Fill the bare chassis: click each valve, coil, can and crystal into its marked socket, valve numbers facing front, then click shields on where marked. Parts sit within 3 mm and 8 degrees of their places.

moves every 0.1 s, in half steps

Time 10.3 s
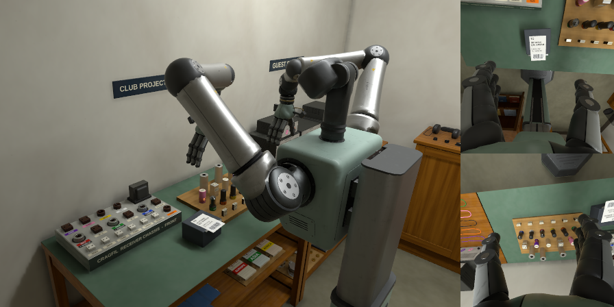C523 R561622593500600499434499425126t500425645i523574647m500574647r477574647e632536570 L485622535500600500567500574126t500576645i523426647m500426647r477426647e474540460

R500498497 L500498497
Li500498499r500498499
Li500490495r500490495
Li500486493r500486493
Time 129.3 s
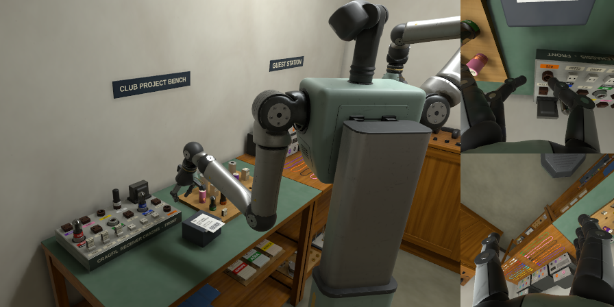C523 R662587593499600499401499486126t500425645i523574647m500574647r477574647e703502530 L459680561478595521435502424036t500527645i523397629m500474647r477401633e530653486

L599506531497502497500e473496453
L599510526499502496500r500497498e472496460
L600512524499500496500e469494469
L600516522497500497500r500496496
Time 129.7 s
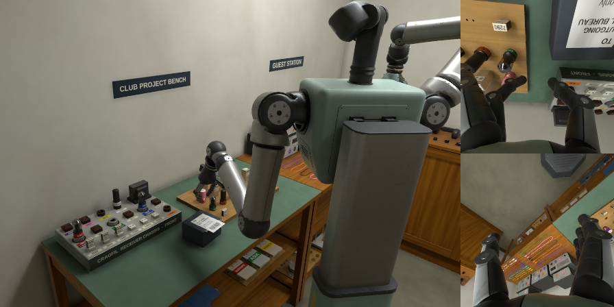C523 R662587593499600499401499486126t500425645i523574647m500574647r477574647e703502530 L482682567479596519435501424036t500527645i523397629m500474647r477401632e522652475

L596522517r500497497
L583532513
L564538510
L540538506
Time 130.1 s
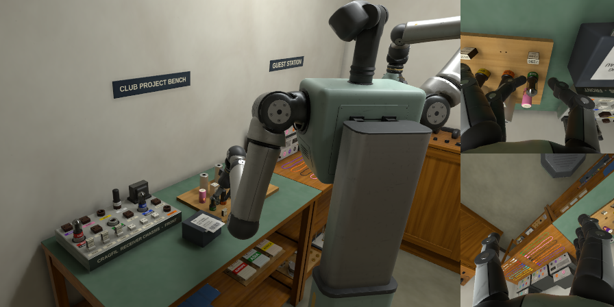C523 R663587593499600499401499486126t500425645i523574647m500574647r477574647e703502530 L500689571479596518435500424036t500527645i523397629m500474647r477398629e514650472

L520534503
L508526500
L500516500
L499508499
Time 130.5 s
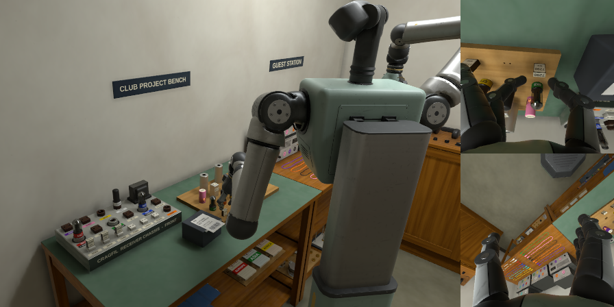C523 R662587593499600499401499486126t500425645i523574647m500574647r477574647e703502530 L503695571480596518435501424036t500527645i523397629m500474647r477398629e514650471

hold
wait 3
L499498499
L497498497
hold
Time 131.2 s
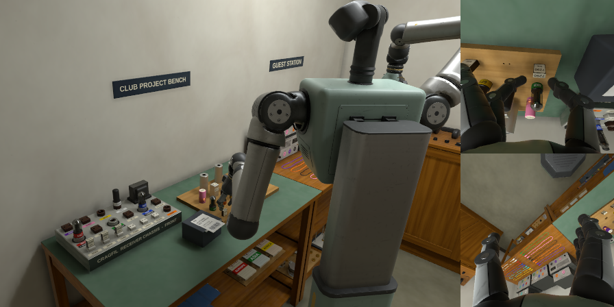C523 R662587593499600499401499486126t500425645i523574647m500574647r477574647e703502530 L502695571480596518435501424036t500527645i523397629m500474647r477398629e514650471

L499500499
hold
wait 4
L497506497
L494516497t500499500m500502500
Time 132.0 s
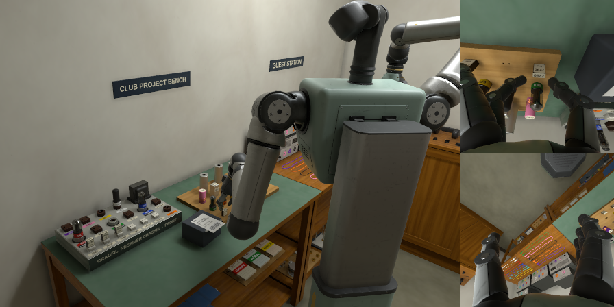C523 R663587593499600499401499486126t500425645i523574647m500574647r477574647e703502530 L502696571480596518435501424036t500527645i523397629m500474647r477398629e515650471

L494524497t500498500m500504499
L496526499t500489497i500502502m500518494r500504503
L499520499t500498500i500500499m500502500r500499500
L500510497t500496501m500502501
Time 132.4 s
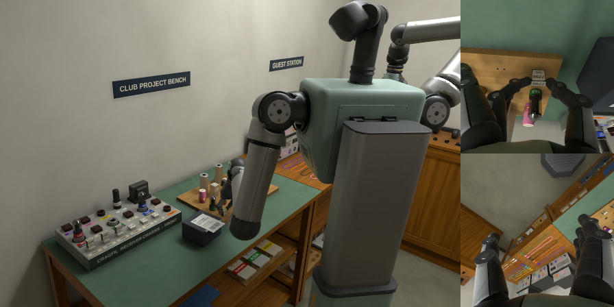C523 R662587593499600499401499486126t500425645i523574647m500574647r477574647e703502530 L501701571480596518435501424021t500522643i523399630m500483644r477400631e516650471

L500504497t500495499i500499499m500506499r500499499
Lt500479492i500501500m500532485r500505504
Lt500465481i500503502m500548466r500506505
Lt500463478i500506504m500549461r500506505
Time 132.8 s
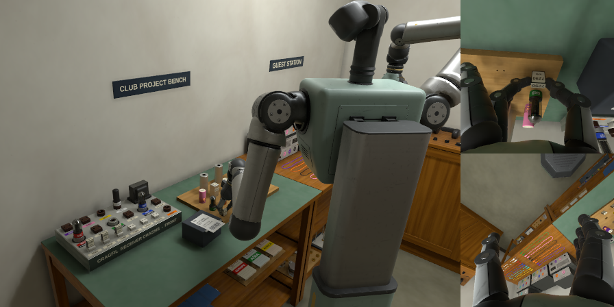C523 R662587593499600499401499486126t500425645i523574647m500574647r477574647e703502530 L502702571480596518435501424017t500520644i523403634m500485645r477401632e516650471

Lt500463478i500505504r500506505
L500492497i500503502m500549461r500507505
L500482497i500501501r500507504
L500472497r500507504
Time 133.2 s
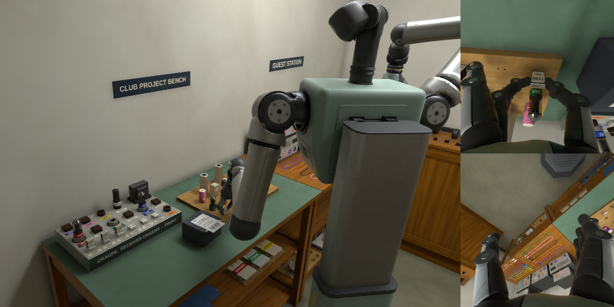C523 R662587593499600499401499486126t500425645i523574647m500574647r477574647e703502530 L502700571480596518435501424017t500519643i523410639m500485645r477409638e516650470

L497464497i500502501r500507504
L489452494i500501501r500507504
L477444489
L455444477i500502501r500506503
